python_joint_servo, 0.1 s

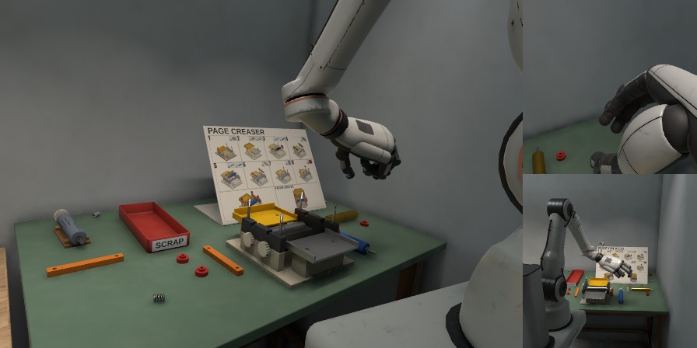R joints 0 18 122 -95 78 157, 563 -240 199, 44 -46 -77, -50 -84 22, 41, tips 21 35 177, 33 97 178, 9 98 178, -14 57 94, -31 55 85. Torso joints 530. Base. Camera -39 359 335, 87 -45 -20, -44 -89 8
arm.servo_j([0.008, 0.307, 2.132, -1.663, 1.360, 2.736])
arm.gripper.move(0.041)
arm.move_thumb(0.021, 0.035, 0.177)
arm.move_index(0.033, 0.097, 0.178)
arm.move_middle(0.009, 0.098, 0.178)
arm.move_ring(-0.014, 0.057, 0.094)
arm.move_little(-0.031, 0.055, 0.085)
torso.move(0.530)
base.move(0.000, 0.000, 0.000)

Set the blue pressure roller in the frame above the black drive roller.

arm.servo_j([0.008, 0.295, 2.131, -1.660, 1.364, 2.721])
arm.move_thumb(0.021, 0.035, 0.176)
arm.move_little(-0.030, 0.055, 0.085)
torso.move(0.505)
